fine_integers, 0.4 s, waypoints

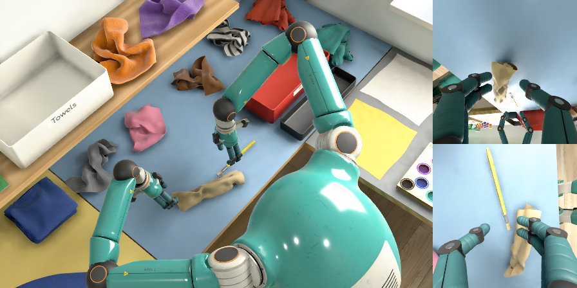R 420 -137 82, 0 0 -100, -97 24 0, 46, tips 0 -34 145, 12 28 146, -12 28 146. L 464 98 89, -16 -41 -90, 93 -37 1, 46, tips 0 34 146, 12 -30 147, -12 -29 147. Base. Camera -264 627 1614, 39 -41 -82, -76 -65 -4
42006,-13748,8217,-19339,24756,-4,4551,0,-3441,14543,1152,2812,14626,-1151,2828,14624,46442,9796,8853,23457,15803,-5389,4650,0,3399,14565,1151,-2974,14653,-1152,-2947,14672,0,0,0

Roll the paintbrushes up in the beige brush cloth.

36932,-9961,7017,-17454,26181,69,4479,0,-3177,14536,1151,3086,14619,-1152,3012,14617,41377,794,7422,25995,17460,-58,4533,0,3139,14548,1151,-3003,14644,-1152,-3022,14613,1,-1,0
